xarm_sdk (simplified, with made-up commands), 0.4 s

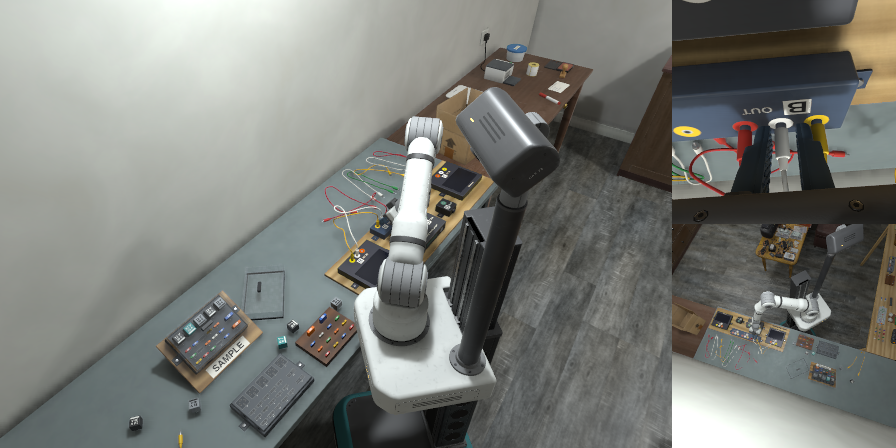R -37 -559 62, 43 -46 -78, 74 68 1, 18. Base. Camera 314 731 1279, -9 -73 -68, -99 16 -4
arm.set_servo_cartesian([-36.9, -558.7, 61.9, 179.5, 38.7, 132.3])
arm.set_gripper_position(143)
base.move(0.0, 0.0, 0.0)

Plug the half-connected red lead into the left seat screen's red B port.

arm.set_servo_cartesian([-48.5, -545.4, 87.5, 178.7, 38.0, 131.5])
base.move(-0.3, 0.0, 0.0)
